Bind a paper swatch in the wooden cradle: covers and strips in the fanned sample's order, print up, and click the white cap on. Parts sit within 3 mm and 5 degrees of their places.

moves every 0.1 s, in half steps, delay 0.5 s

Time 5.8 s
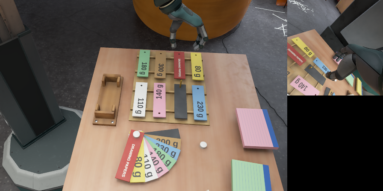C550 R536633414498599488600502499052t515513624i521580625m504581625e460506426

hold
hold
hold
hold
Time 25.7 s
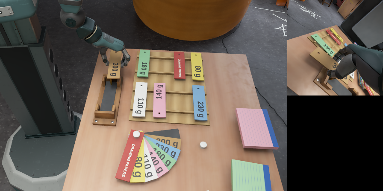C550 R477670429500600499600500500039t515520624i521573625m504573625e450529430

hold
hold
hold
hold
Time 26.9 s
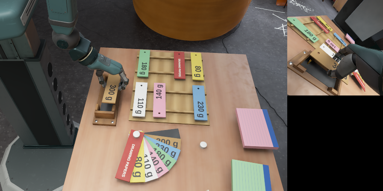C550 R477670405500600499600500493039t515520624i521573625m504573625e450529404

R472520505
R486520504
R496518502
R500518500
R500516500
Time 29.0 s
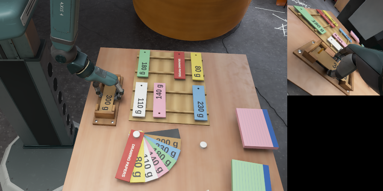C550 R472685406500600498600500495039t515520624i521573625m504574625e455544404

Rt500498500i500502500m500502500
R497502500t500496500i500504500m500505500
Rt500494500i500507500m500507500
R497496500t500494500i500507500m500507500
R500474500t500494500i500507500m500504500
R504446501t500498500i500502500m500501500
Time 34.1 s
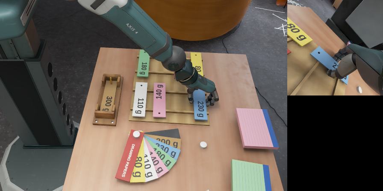C550 R554685401500600499600500494039t516520624i521574625m504575625e458576404

R393496508
R391498507
R391498507
R391498507
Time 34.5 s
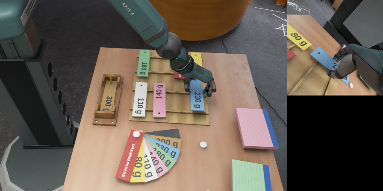C550 R548673401501600499600499494039t515520624i521573626m504574625e458556404

R391498507
R393498508
R393498508
R394498507
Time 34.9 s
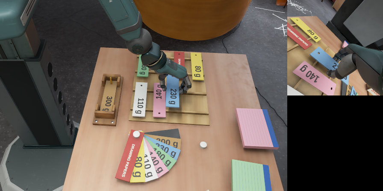C550 R526671403501600499600499494039t515520624i521573625m504574625e454541404

R394498507
R407498507
R427500505
R452500504t500517497m500494499
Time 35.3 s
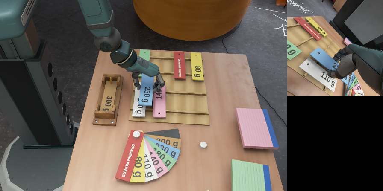C550 R504670404501600499600499494039t515520624i521573625m504573625e451533404

R477500502
hold
hold
R484508500498498499500
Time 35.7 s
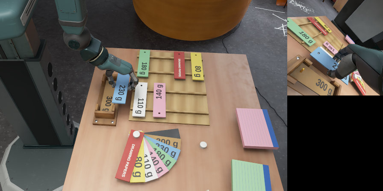C550 R483670405501600498600499494039t515520624i521573625m504573625e450529404

R470516501
R473520501497498500500
R487520500
R497518500500500500500
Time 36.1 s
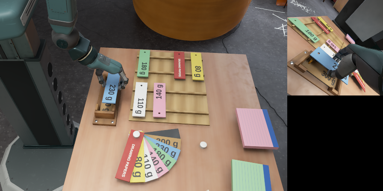C550 R477670406500600498600500494039t514519624i521573625m504574625e450529404

R500518500
R500514500
R500514500
R500508500
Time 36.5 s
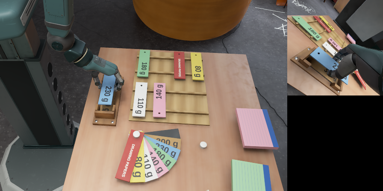C550 R473672406501600497600499495039t514519624i521573625m504574625e451532404

hold
hold
R500514500
R500528500
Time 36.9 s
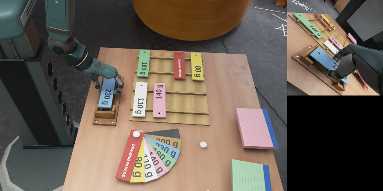C550 R472676406501600497600499495039t514519624i521573625m504574625e452536404

R497534500
R498530499
R500520500
hold
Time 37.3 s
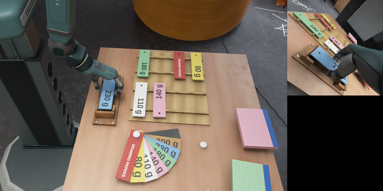C550 R472677406501600497600499495039t514519624i521573625m504574626e453537404

R500500500
hold
Rt501514497i500492498m500496499
Rt500505500i500497500m500498500
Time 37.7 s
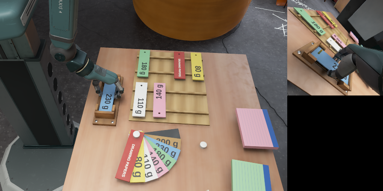C550 R472683406501600497600499495039t514519624i521573625m504573625e455543404

R500502500t500499500i500501500m500501500
Rt500497500i500503500m500503500
Rt500495500i500505500m500505500
R500498500t500494500i500507500m500507500
R499494502t500496500i500505500m500504500
R499474502i500502500
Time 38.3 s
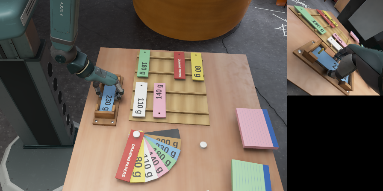C550 R472684406501600497600499495039t515519624i521573625m504574626e455544404

R503450500t501500500
R521432497497496500500
R545430494496494502500
R573452492493490502500
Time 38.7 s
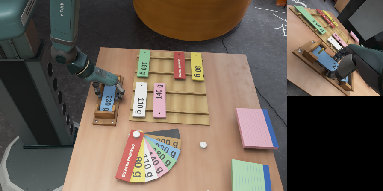C550 R473684406501600497600499495049t515514625i521578626m504579626e455545404

R596476490492488503500
R605490488492488503500
R603492488492488503500
R583496490493490502500
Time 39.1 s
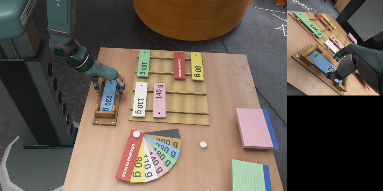C550 R474676406501600497600499496053t515513625i521581626m504581626e452535404

R561496494494492500500
R534498497
hold
hold
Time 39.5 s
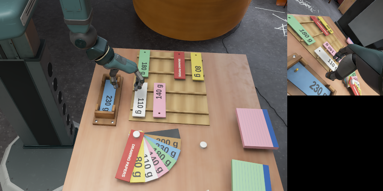C550 R492669404499600491600501504053t515513625i521581626m504581626e449529404

hold
hold
hold
B494500498
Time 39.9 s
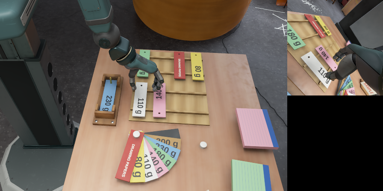C550 R505668402498599487600503509053t515513625i521581626m504581626e450531404

B483500494
B469500489
B457501485
B447501482
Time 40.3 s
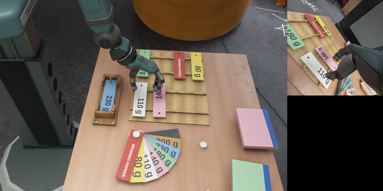C550 R505668402499599487600503509053t515513625i521581626m504581626e450531404

B440501480
B435501479
R500500500 B432502477
B432502477
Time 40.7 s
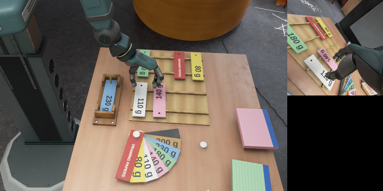C550 R505668408498599488600502507053t515513625i521581626m504581626e450531409

B435501479
B440501481
B447501482
B456501484
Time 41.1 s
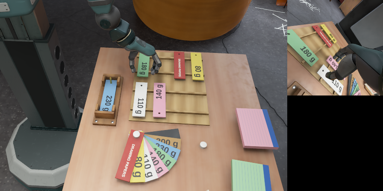C550 R504668425498599488600502501053t515513625i521581626m504581626e449531429

B467501490
B480500494
hold
hold
